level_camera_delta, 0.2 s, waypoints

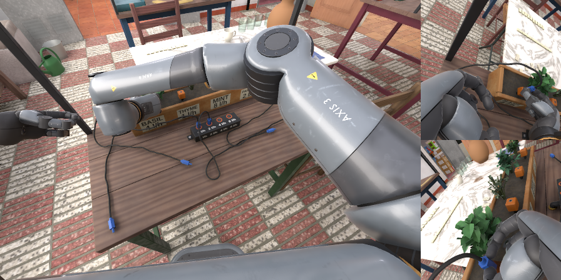R -234 395 465, -55 50 67, 83 25 50, 4, tips 16 28 109, 24 53 108, 6 45 63, -14 43 57. L -332 323 297, 89 37 25, 44 -60 -67, 13, tips 17 -26 108, 26 -67 108, 6 -44 75, -13 -40 66. Base. Camera 1330, 0 80 60, 100 0 0

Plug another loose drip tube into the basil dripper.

R500506500501500501496t503520492i499481484m500500500r500500500 L500500501500500501501t500500500i500499500m500500500r500500500 B500500500
